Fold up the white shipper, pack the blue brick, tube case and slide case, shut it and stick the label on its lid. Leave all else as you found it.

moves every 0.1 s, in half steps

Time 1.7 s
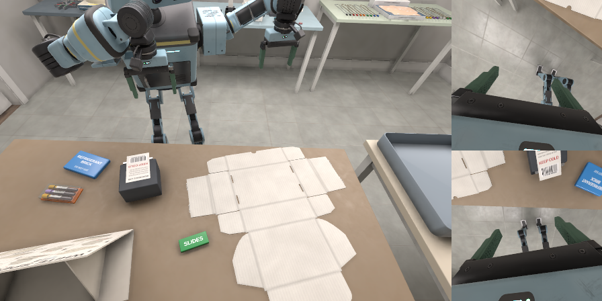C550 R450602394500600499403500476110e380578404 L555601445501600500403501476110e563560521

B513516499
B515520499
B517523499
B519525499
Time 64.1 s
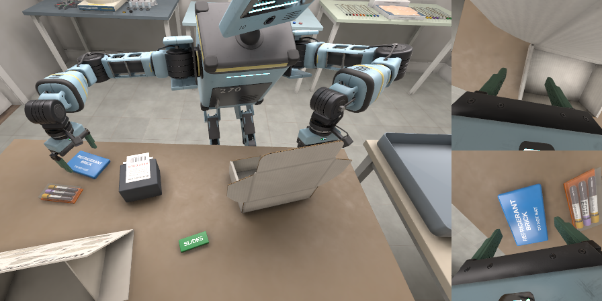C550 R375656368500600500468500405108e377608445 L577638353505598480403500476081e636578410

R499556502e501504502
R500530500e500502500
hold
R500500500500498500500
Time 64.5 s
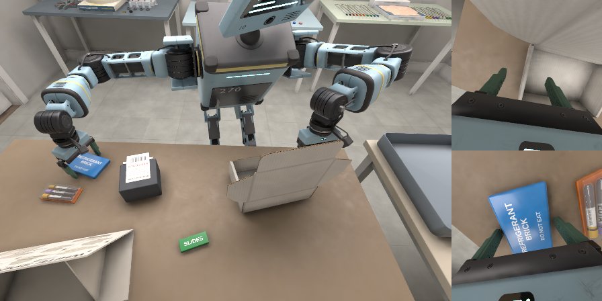C550 R375666368500600500468500405108e377608446 L577638353505598480403500476081e636578410

R500500500500498500492
R500500500
hold
hold
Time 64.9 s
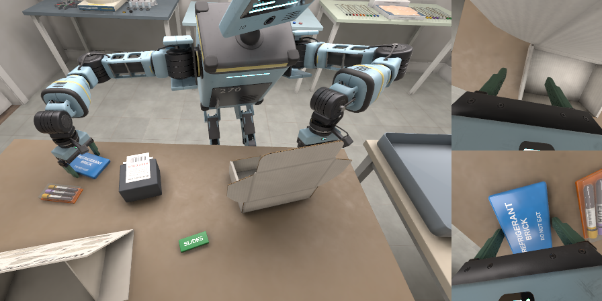C550 R375666368500600500469500405100e377608446 L577638353505598480403500476081e636578410

R502500499500500500460
R500500500500500500460
R500500500500500500460
R500500500500500500490
R500496500500500500490
R500470500500500500490
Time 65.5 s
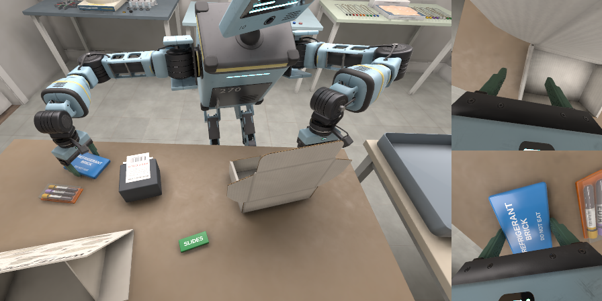C550 R375666368500600501469500405089e377608446 L577638353505598480403500476081e636578410

R500442500
R500420500
R500418500
R500446500e500500494
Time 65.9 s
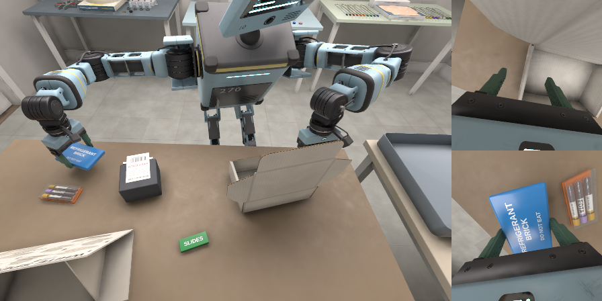C550 R375653368500600500469500405089e377607445 L577638353505598480403500476081e636578410

Re500504494
hold
R500500500
R506496498 L501498504
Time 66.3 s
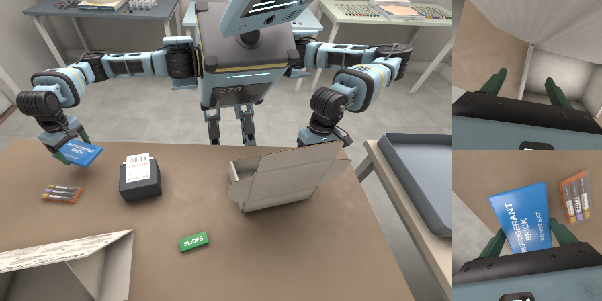C550 R375649368500600501469501405089e377607445 L577638353505598480403500476081e636578410

R532490495498498501500 L499484527
R560484492498494499500 L498466552498500499500
R586478487498490499500 L498454575496502499500
R602474485496488499500e501498473 L497446588496502499500e529468544
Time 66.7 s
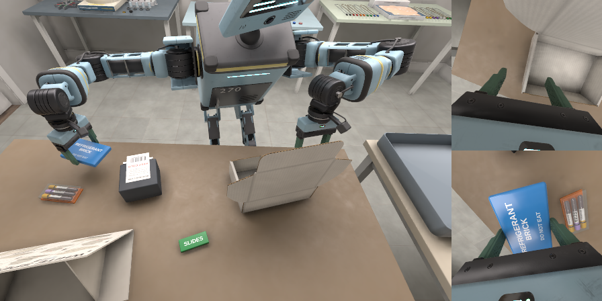C550 R384646367500600499471499404089e377606443 L577633361505597478403500476081e640575415

R607472483496488499500e501496465 L498444592496502499500e525464547
R607470483496488499500e502488456 L498446590498502499500e524476541
R608472485498488499500e504482447 L498454575498502499500e520494528
R610472484498488499500 L499466556
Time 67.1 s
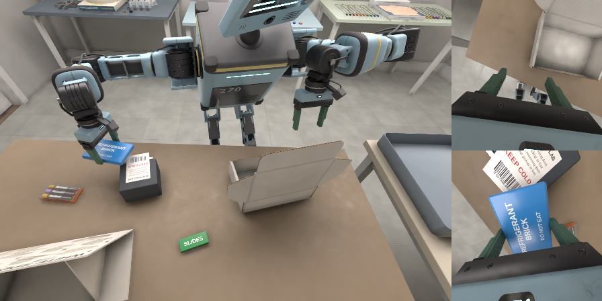C550 R410640363500600496481496402089e378604434 L576621381506596474402500478081e645570423

R609472483498488499500 L500482531
R607476483498488499500
R608478485498488499500
R612480486498488499500
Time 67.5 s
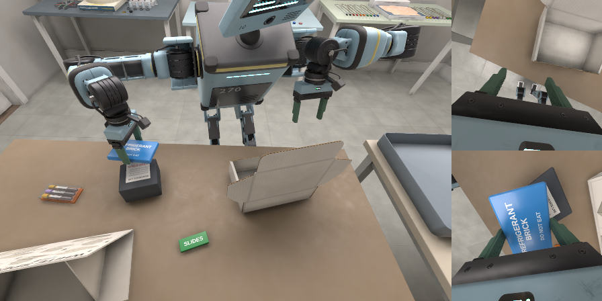C550 R433635360501600494490494401089e381598418 L576618385506596474402500478081e646569425

R610484486498488499500e539464417
R608488487498488501500e545464415
R610490486500488500500e555464412
R610494486500490500500e560470415
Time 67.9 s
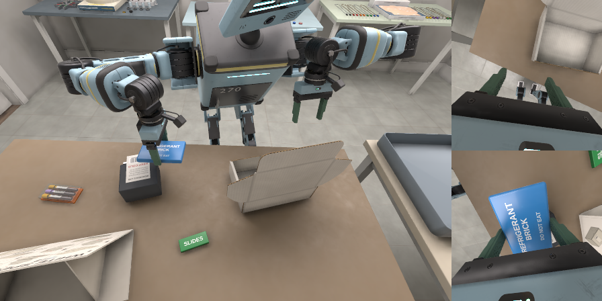C550 R455632357501600493498493400089e391591399 L576618385506597475402500478081e645569424

R608496487499490498500e566470422
R611502490501490498500e576472423
R609504491502490499500
R609506489502490501500
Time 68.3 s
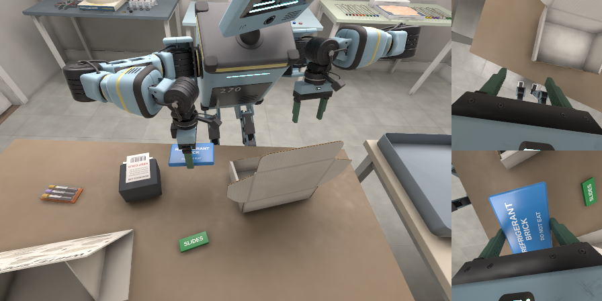C550 R482632355501600495506494400089e408585382 L576618385506597475402500478081e645569424

R609508489502492499500
R609510491502492499500e597486446
R612510492502490499500e601490452
R611510490502490499500e607494458
